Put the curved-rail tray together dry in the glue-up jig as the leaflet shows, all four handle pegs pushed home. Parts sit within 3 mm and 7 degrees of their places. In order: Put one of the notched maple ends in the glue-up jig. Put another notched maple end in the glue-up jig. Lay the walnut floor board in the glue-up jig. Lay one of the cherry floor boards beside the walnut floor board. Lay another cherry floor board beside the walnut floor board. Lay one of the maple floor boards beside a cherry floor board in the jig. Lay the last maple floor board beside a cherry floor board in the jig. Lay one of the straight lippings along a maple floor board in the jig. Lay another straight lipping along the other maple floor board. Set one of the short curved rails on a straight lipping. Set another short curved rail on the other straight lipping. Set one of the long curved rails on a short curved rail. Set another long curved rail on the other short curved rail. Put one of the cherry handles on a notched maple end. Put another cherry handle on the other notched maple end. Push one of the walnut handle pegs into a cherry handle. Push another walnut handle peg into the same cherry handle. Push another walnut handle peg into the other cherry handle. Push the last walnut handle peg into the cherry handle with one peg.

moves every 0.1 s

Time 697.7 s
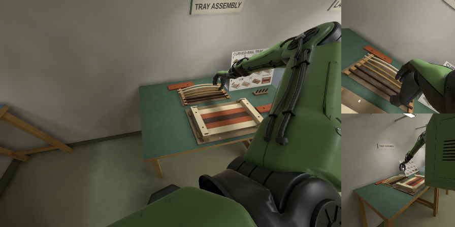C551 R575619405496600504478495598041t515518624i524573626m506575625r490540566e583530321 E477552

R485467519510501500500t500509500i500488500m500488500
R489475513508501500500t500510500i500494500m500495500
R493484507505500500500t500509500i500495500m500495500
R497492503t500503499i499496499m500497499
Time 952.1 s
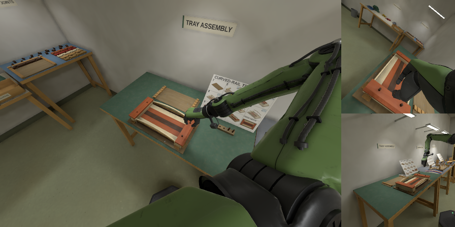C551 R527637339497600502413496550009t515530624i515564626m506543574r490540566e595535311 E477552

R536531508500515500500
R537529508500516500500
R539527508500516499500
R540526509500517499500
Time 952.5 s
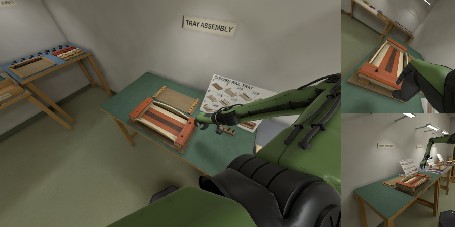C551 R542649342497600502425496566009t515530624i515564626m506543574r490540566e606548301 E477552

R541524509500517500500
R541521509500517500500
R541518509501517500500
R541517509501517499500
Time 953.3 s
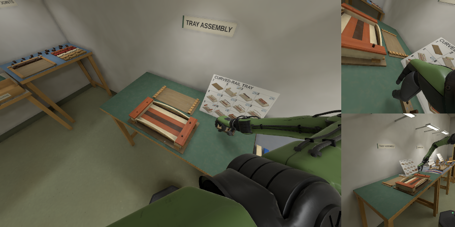C551 R580666351499600504470496595009t515530624i515564626m506543574r490540566e614564285 E477552

R541507509500517499500
R541504509500517499500
R539501509500517500500
R530499507501513500500
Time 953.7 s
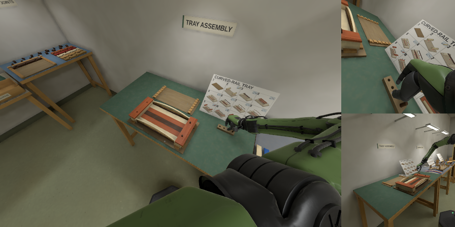C551 R598667355499600504495496600009t515530624i515564626m506543574r490540566e614564284 E477552

R518498504501508499500
R508499501
hold
R500500500500500500500
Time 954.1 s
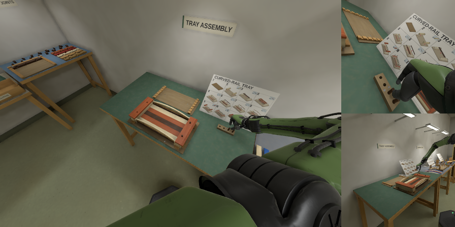C551 R603667356500600505503495600009t515530624i515564626m506543574r490540566e614564284 E477552

hold
hold
R499504500e500504502
R499511500e500511502
R500516500e500515501
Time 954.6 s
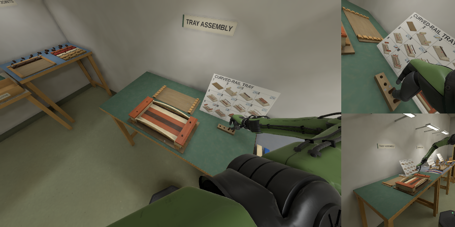C551 R603667356500600504503496600009t515530624i515564626m506543574r490540566e614564284 E477551

R500514501e500513501
hold
hold
hold
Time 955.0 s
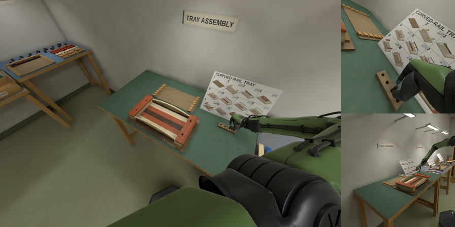C551 R603667356500600504502496600009t515530624i515564626m506543574r490540566e614564284 E477552

hold
hold
Rt501505500i501493500
hold
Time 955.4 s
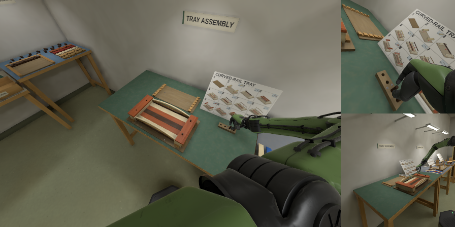C551 R603667356500600504503496600008t515530624i515564626m506543574r490540566e614564284 E477552

Rt500505500i501492499
Rt500504500i501493499
Rt500501499i500497499
Rt501506498i501493498m500500499r500500499
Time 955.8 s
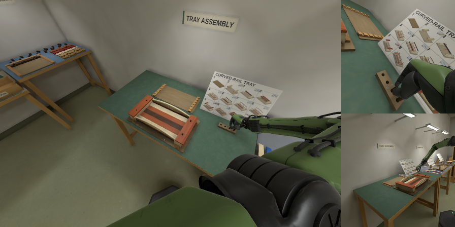C551 R603667356500600504503496600001t515534625i516556626m506543574r490540566e614564284 E477552

Rt501512496i502489496m500500497r500500497
Rt502515495i503486494
Rm500500497r500500497
Rm500500497r500500497
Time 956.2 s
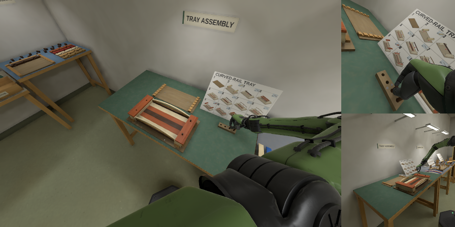C551 R603667356500600504503496600000t515535624i518555625m506543571r490540563e614564284 E477552

Rt502512496i501489496m500500497r500500497
Rt502508498i500493498m500500497r500500497
Rt502506498i499494498m500500497r500501497
Rt502506499r500497499
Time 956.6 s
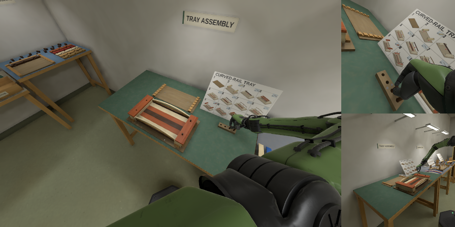C551 R603667356500600504503496600000t515535624i517556626m506543567r490541559e614564284 E477552

Ri501493498r500498499
Rr500498500
Rt501507498r500499500
hold
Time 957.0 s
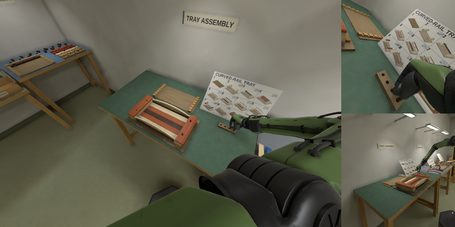C551 R603667356500600504503496600000t515535624i517555626m506543566r490538558e614564284 E477552

hold
hold
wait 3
R500499499
R500495499e500494500
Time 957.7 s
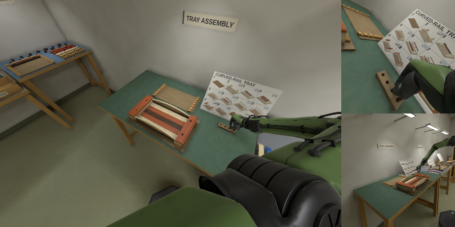C551 R603667356500600504503496600000t515535624i517556626m506543566r490538558e614564284 E477552

R500487500e500486501
R499478500e499478504
R499473499e498473506
R500472498e498472505
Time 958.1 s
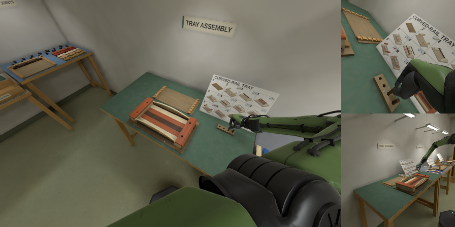C551 R603667356500600504503496600000t515535624i517556626m506543566r490538558e614563285 E477552

R500473498e499475504
R500475498e500477501
R500479497e501482495
R501487497e502491494
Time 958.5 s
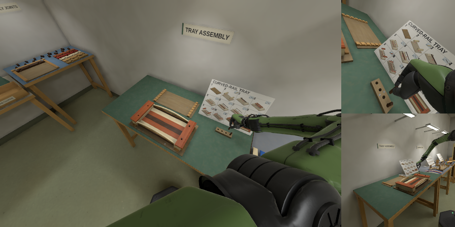C551 R603667356501600504503496600000t515535624i517556626m506543566r490538558e614562285 E477552

Re501498497
hold
R499501502
hold
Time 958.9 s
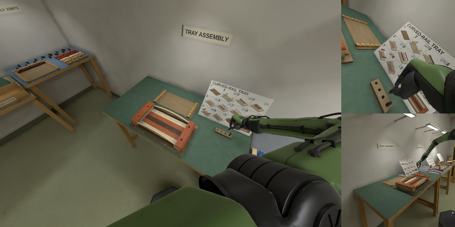C551 R603668356500600504503496600000t515535624i517556626m506543566r490538558e614564284 E477552

hold
B504500504
B513500515
B526501529
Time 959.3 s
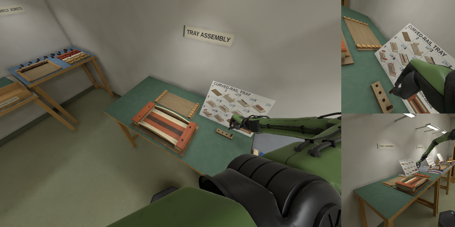C551 R602667357500600505503495600000t515535624i517556626m506543566r490538558e613564286 E477552

R497500505 B539501542
B550502552
B557503561
R497499501 B561503568
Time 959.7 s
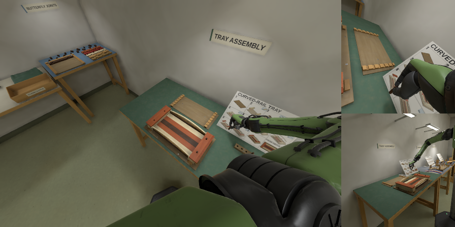C551 R602667356500600504502496600000t515535624i517556626m506543566r490538558e614564284 E477552

B562504569
B561504568
B556503562
B548502553
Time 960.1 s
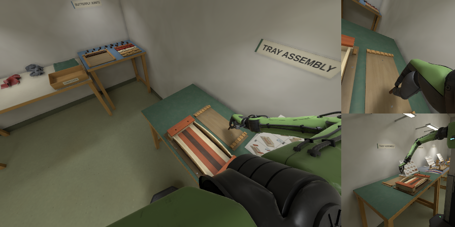C551 R602667356500600504503496600000t515535624i517556626m506543566r490538558e614564283 E477552

B538502543
B526501530
R502499495 B513500514
hold
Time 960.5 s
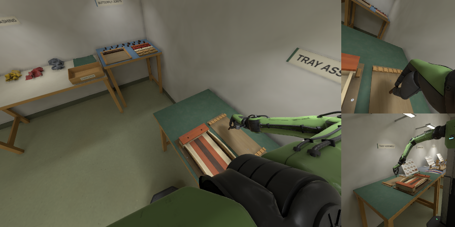C552 R603667355501600504503496600000t515535624i517556626m506543566r490538558e615564283 E477551

R503499496
hold
hold
hold
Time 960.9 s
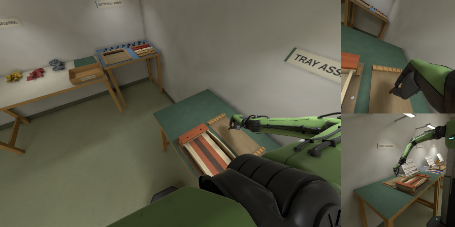C551 R603667356500600504503496600000t515535624i517556626m506543566r490538558e614564284 E477552

hold
hold
hold
R492498500500495500500
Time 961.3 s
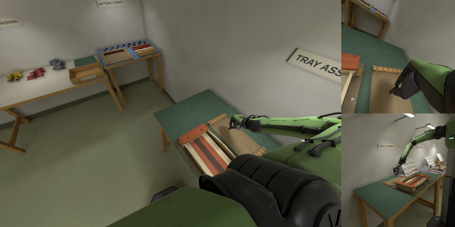C551 R603667356500600504503496600000t515535624i517556626m506543566r490538558e614564284 E477552

R482497501499489500500
R475495502499485500500
R473493501499483500500
R472492501499482500500
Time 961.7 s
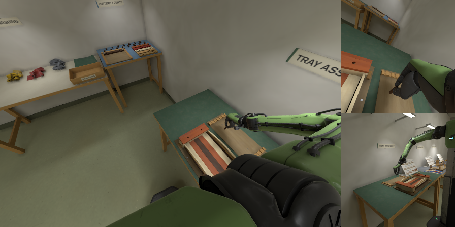C551 R593665356500600503482497598000t515535624i517556626m506543566r490538558e613562287 E477552

R472491500499482500500
R472490501499482501500
R471489501499482501500
R471488501499482500500
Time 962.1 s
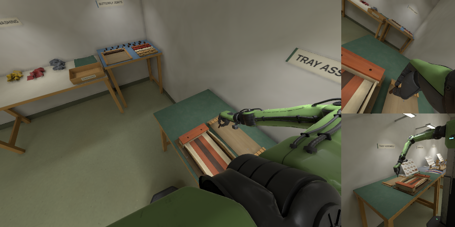C551 R583662357499600502460498591000t515535624i517556626m506543566r490538558e611557292 E477552

R471487501499482500500
R472486501498482501500
R472485501498482501500
R472484501499482500500
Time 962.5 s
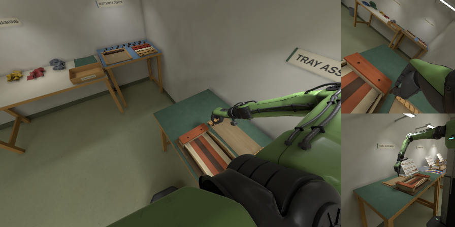C551 R569655357498600499434500575000t515535624i517556626m506543566r490538558e607550300 E477552

R471482501499482500500
R471480500499482500500
R473480500499483501500
R480484500499487501500
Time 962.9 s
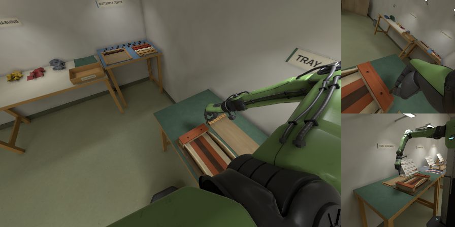C551 R557647357499600497416501555000t515535624i517556626m506543566r490538558e600542308 E477552

R488490500499492500500
R494495500500496500500
hold
hold
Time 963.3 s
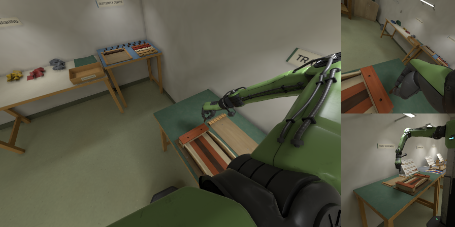C551 R553645357499600496412501548000t515535624i517556626m506543566r490538558e598540310 E477552

hold
hold
R500504500e500504500
R500511500e500511500
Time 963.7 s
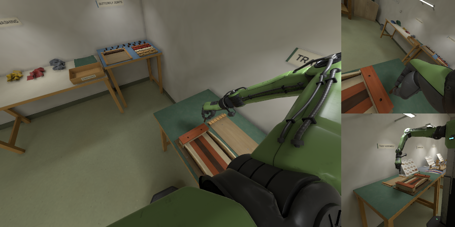C551 R553645357499600497412501548000t515535624i517556626m506543566r490538558e598540310 E477551

R500519500e500518500
R500526501e500522501
R500528501e499523501
R499526501e500522501
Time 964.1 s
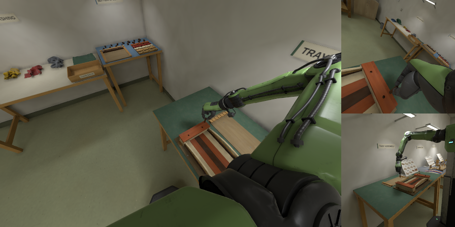C551 R554646357500600497413501549000t515535624i517556626m506543566r490538558e598540310 E477552

R498525501e500522500
R498524501e500522500
R499524502e500522500
R499521502e500521500
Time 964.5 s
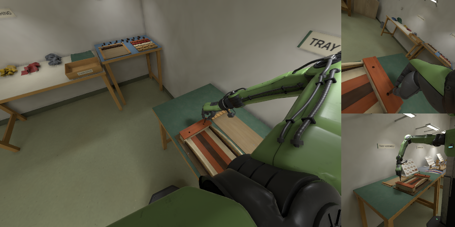C551 R554646357500600497413501549000t515535624i517556626m506543566r490538558e598540310 E477552

R499514502e500517500
hold
hold
hold
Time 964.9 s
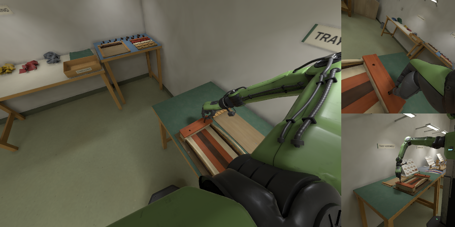C551 R553644357499600497412501548000t515535624i517556626m506543566r490538558e598540310 E477552

hold
R500501499
hold
R501501499501500501500
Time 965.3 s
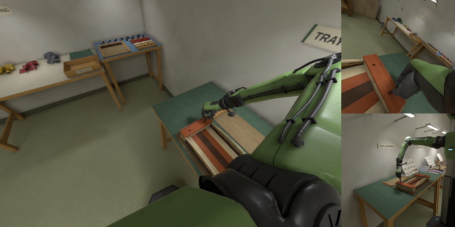C551 R553645357499600497412501548000t515535624i517556626m506543566r490538558e598540310 E477552

R501501498502500502500
hold
R501500499501500501500
hold
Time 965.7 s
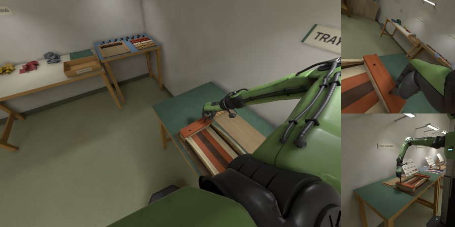C551 R554645357497600499412498548000t515535624i517556626m506543566r490538558e600542308 E477552

hold
hold
R500500500501500500500
hold
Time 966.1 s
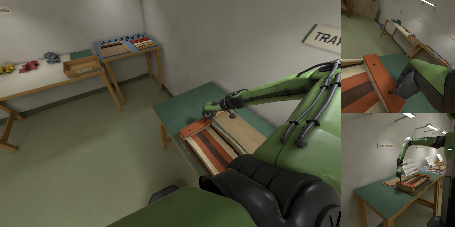C551 R554645357496600500412497548000t515535624i517556626m506543566r490538558e600542307 E477552

hold
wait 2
R500502500
R500504500
hold
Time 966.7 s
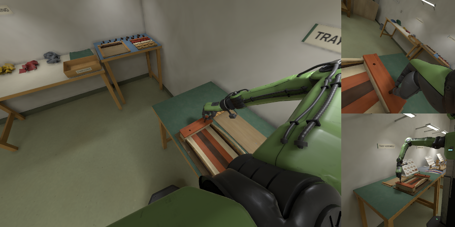C551 R554645357496600500412497548000t515535624i517556626m506543566r490538558e600542307 E477552

hold
hold
hold
R500504500e501505499
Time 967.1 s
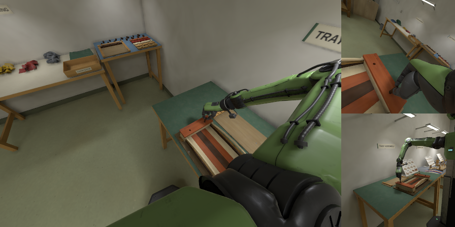C551 R554645357496600500412497548000t515535624i517556626m506543566r490538558e600542307 E477552

R500509500e501510499
R500510500e500511500
hold
R499501500
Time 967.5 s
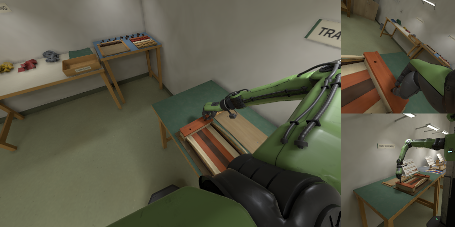C551 R554645357496600500412497548000t515535624i517556626m506543566r490538558e600542307 E477552

hold
hold
hold
R500501500
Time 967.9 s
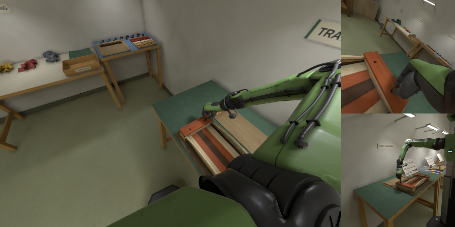C551 R554645357497600500412497548000t515535624i517556626m506543566r490538558e600542307 E477552

R500505500e501506499
R500510500e501511499
R500513500e500514500
R500510501e500510500
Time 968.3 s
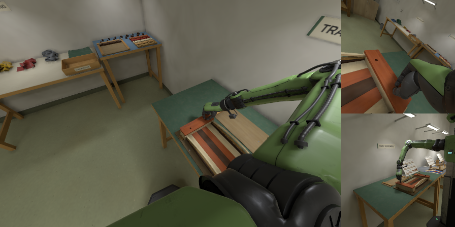C551 R554645357496600500412497548000t515535624i517556626m506543566r490538558e601542307 E477552

hold
hold
hold
hold
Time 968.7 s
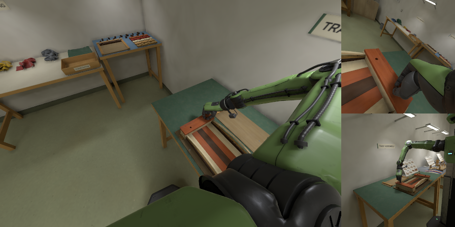C551 R554645357496600500412497548000t515535624i517555626m506543566r490538558e600542308 E477552

Rt500504499i500497499
Rt500501500i500499500
Rt500499500i500501500
Rt500497500i500502500
Rt500496500i500504500
Rt500494500i499508500m500500502r500500502
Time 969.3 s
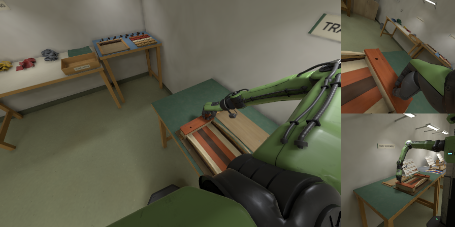C551 R554645357496600500412497548002t516533624i517558626m506543566r490538558e600542307 E477552

Rt500493500i499506499r500501504
Rm500500502r500501504
Rt499495501i499501500m500500502r500502504
Rm500500502r500502504
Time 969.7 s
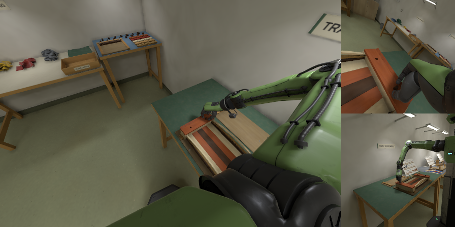C551 R554645357496600500412497548010t516528624i516563625m506543568r490539563e600542307 E477552

Rm500500502
Ri500499500m500500502
Rm500500502
Rm500500502
Rm500500502
R500499499m500500502
